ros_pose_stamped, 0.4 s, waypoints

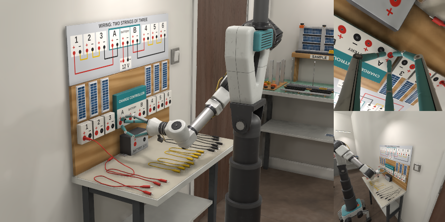R 639 -102 967, 100 0 -4, 0 100 0, 23, tips 0 -18 199, 15 9 200, -15 9 200. Base. Camera -625 1631 1631, 49 -83 -27, -86 -51 0
pose: {position: {x: 0.6390, y: -0.1025, z: 0.9672}, orientation: {x: 0.001, y: 0.720, z: 0.001, w: 0.694}}
gripper: {position: 0.0226}
thumb: {thumb_x: 0.0000, thumb_y: -0.0182, thumb_z: 0.1994}
index: {index_x: 0.0151, index_y: 0.0088, index_z: 0.1997}
middle: {middle_x: -0.0152, middle_y: 0.0086, middle_z: 0.1999}
base: {forward: 0.0000, left: 0.0000, turn_left: 0.000}

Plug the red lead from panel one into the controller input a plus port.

pose: {position: {x: 0.6170, y: -0.0980, z: 0.9649}, orientation: {x: 0.001, y: 0.720, z: 0.000, w: 0.694}}
gripper: {position: 0.0221}
thumb: {thumb_x: 0.0000, thumb_y: -0.0167, thumb_z: 0.1994}
index: {index_x: 0.0146, index_y: 0.0087, index_z: 0.1994}
middle: {middle_x: -0.0138, middle_y: 0.0076, middle_z: 0.1999}
base: {forward: 0.0000, left: 0.0001, turn_left: 0.000}
